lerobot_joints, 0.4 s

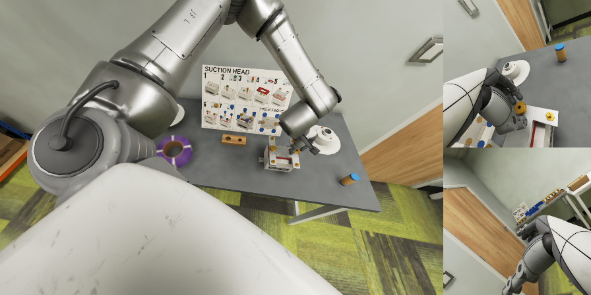R joints 165 91 113 140 -61 -89 -116, 378 -477 327, 94 30 -17, 31 -95 7, 104, tips 9 -10 133, 25 112 135, 7 113 135, -11 113 131. L joints 105 36 -111 111 -128 47 -82, 546 3 120, -2 -1 -100, -94 35 1, 34, tips 14 -24 134, 26 -74 136, 6 -74 135, -11 -46 66. Torso joints 783. Base. Head 38 57. Camera 110 44 619, 43 34 -84, 62 -79 0
{"right_j1.pos": 164.6, "right_j2.pos": 90.6, "right_j3.pos": 112.7, "right_j4.pos": 139.9, "right_j5.pos": -60.9, "right_j6.pos": -88.6, "right_j7.pos": -115.7, "right_grip.pos": 100, "right_thumb_x.pos": 8.8, "right_thumb_y.pos": -10.0, "right_thumb_z.pos": 133.1, "right_index_x.pos": 24.9, "right_index_y.pos": 112.2, "right_index_z.pos": 134.9, "right_middle_x.pos": 6.5, "right_middle_y.pos": 112.7, "right_middle_z.pos": 135.3, "right_ring_x.pos": -11.4, "right_ring_y.pos": 113.1, "right_ring_z.pos": 131.3, "left_j1.pos": 104.9, "left_j2.pos": 36.2, "left_j3.pos": -110.7, "left_j4.pos": 110.7, "left_j5.pos": -128.1, "left_j6.pos": 47.3, "left_j7.pos": -81.7, "left_grip.pos": 32, "left_thumb_x.pos": 14.3, "left_thumb_y.pos": -24.4, "left_thumb_z.pos": 133.9, "left_index_x.pos": 25.7, "left_index_y.pos": -74.5, "left_index_z.pos": 135.6, "left_middle_x.pos": 6.2, "left_middle_y.pos": -74.0, "left_middle_z.pos": 135.0, "left_ring_x.pos": -10.7, "left_ring_y.pos": -45.5, "left_ring_z.pos": 65.9, "t1.pos": 783.4, "forward.pos": 0.0, "left.pos": 0.0, "turn_left.pos": 0.0, "pan.pos": 38.1, "tilt.pos": 56.5}

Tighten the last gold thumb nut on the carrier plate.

{"right_j1.pos": 164.6, "right_j2.pos": 90.7, "right_j3.pos": 112.7, "right_j4.pos": 140.0, "right_j5.pos": -60.9, "right_j6.pos": -88.7, "right_j7.pos": -115.9, "right_grip.pos": 100, "right_thumb_x.pos": 8.8, "right_thumb_y.pos": -9.9, "right_thumb_z.pos": 133.1, "right_index_x.pos": 24.9, "right_index_y.pos": 112.2, "right_index_z.pos": 134.9, "right_middle_x.pos": 6.5, "right_middle_y.pos": 112.7, "right_middle_z.pos": 135.4, "right_ring_x.pos": -11.4, "right_ring_y.pos": 113.0, "right_ring_z.pos": 131.4, "left_j1.pos": 102.5, "left_j2.pos": 25.5, "left_j3.pos": -104.7, "left_j4.pos": 102.0, "left_j5.pos": -113.3, "left_j6.pos": 79.0, "left_j7.pos": -49.2, "left_grip.pos": 31, "left_thumb_x.pos": 14.3, "left_thumb_y.pos": -26.5, "left_thumb_z.pos": 134.4, "left_index_x.pos": 26.1, "left_index_y.pos": -74.6, "left_index_z.pos": 135.6, "left_middle_x.pos": 7.2, "left_middle_y.pos": -75.1, "left_middle_z.pos": 135.0, "left_ring_x.pos": -10.7, "left_ring_y.pos": -43.2, "left_ring_z.pos": 70.9, "t1.pos": 783.4, "forward.pos": 0.0, "left.pos": -0.1, "turn_left.pos": 0.0, "pan.pos": 37.9, "tilt.pos": 56.5}
